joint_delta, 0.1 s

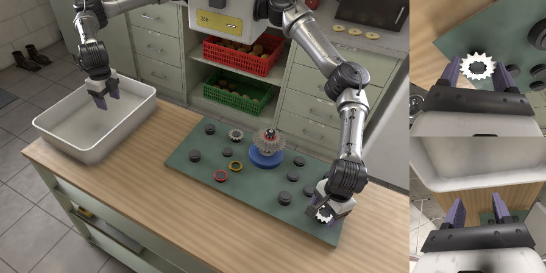R joints 84 29 -84 83 84 -93 -41, 602 -151 191, 0 0 -100, -100 -6 0, 55. L joints 61 57 -64 50 78 -81 -46, 557 615 56, 0 0 -100, -60 -80 0, 66. Torso joints 331. Base. Camera 1103 520 813, -60 -35 -72, -50 87 0

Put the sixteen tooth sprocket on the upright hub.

R500500500501500500501500 L498542507602503472560489 B500500500
